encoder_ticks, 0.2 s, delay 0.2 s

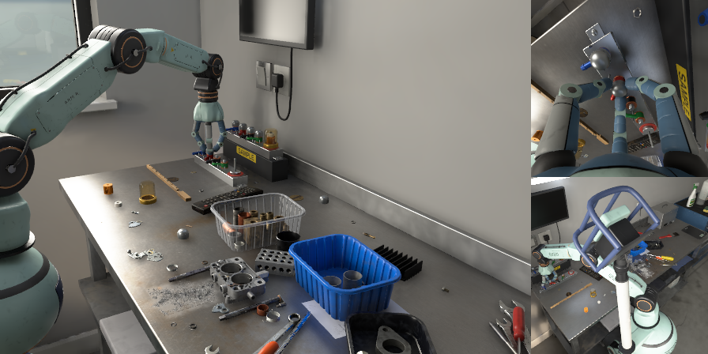R joints -28 47 53 -5 72 86, 565 301 59, 0 0 -100, 54 -84 0, 23, tips 0 -20 146, 17 8 146, -16 11 146. Torso joints 237. Base. Camera -55 -1033 488, 49 80 -34, 85 -52 1
1733,2580,2651,1995,2863,3031,23,0,-20,146,17,8,146,-16,11,146,237,0,0,2048

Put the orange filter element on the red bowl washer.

1734,2578,2650,1995,2866,3026,27,0,-21,146,19,11,146,-19,11,146,237,0,0,2048
